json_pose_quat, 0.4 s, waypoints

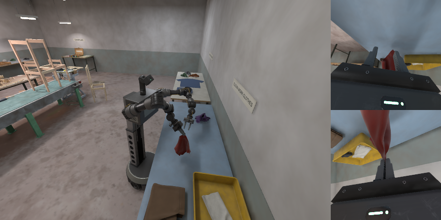R 575 -97 336, 71 -1 -71, 0 100 -1, 2. L 512 167 198, 0 -60 -80, 100 -7 5, 45. Base. Camera 890 -1068 1180, -41 76 -50, 88 48 2
{"right": {"position": [0.575, -0.097, 0.336], "rotation": [0.382, -0.001, 0.924, -0.004], "gripper": 0.002}, "left": {"position": [0.512, 0.167, 0.198], "rotation": [0.232, 0.700, 0.641, -0.211], "gripper": 0.045}, "base": [0.000, 0.000, 0.000]}

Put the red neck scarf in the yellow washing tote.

{"right": {"position": [0.575, -0.097, 0.335], "gripper": 0.000}, "left": {"position": [0.524, 0.060, 0.176], "rotation": [0.380, 0.594, 0.600, -0.378]}}
